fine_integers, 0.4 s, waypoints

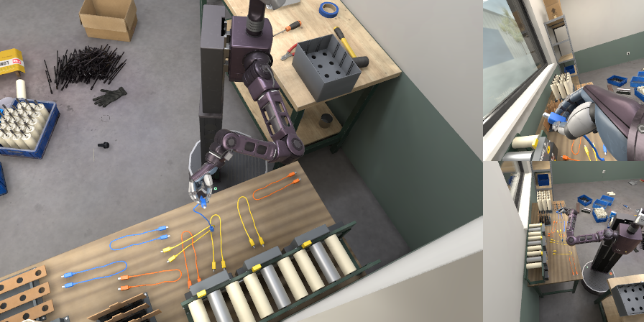R -113 -668 1217, 15 -83 -53, -98 -18 0, 10, tips 13 28 105, 21 49 106, 6 51 105, -9 36 47, -18 35 43. Base. Camera -72 -1089 2232, 7 48 -87, 100 0 8
-11313,-66834,121715,17742,-14815,9840,963,1329,2773,10452,2074,4940,10554,572,5054,10513,-888,3581,4694,-1835,3489,4280,0,0,0

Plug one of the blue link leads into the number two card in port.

-7931,-66238,121700,17851,-15107,9492,0,1662,4886,9645,1789,3844,10132,451,4202,10125,-905,3602,4662,-1802,3487,4281,10,-8,-1
